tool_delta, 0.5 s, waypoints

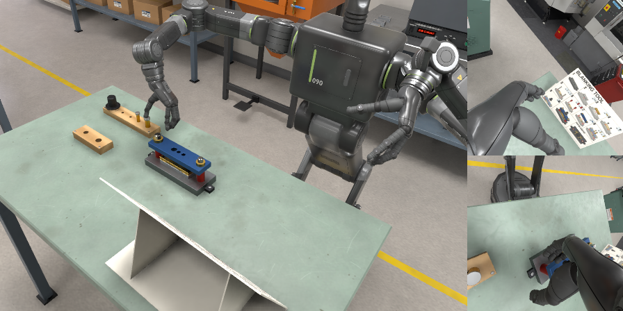R -217 699 1029, -39 90 -21, 92 35 -20, 68, tips 15 5 125, 21 88 126, 4 88 126, -12 89 122, -27 87 110. L 291 446 636, -88 47 -4, -25 -40 88, 96, tips 15 12 123, 21 -106 124, 4 -106 125, -13 -107 122, -28 -104 102. Base. Camera 816, 3 63 77, 100 -5 0

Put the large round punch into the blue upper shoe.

R559453509495503564501t500500500i500500500m500500500r500501500l499503499 L500501500500500500500 B500500500
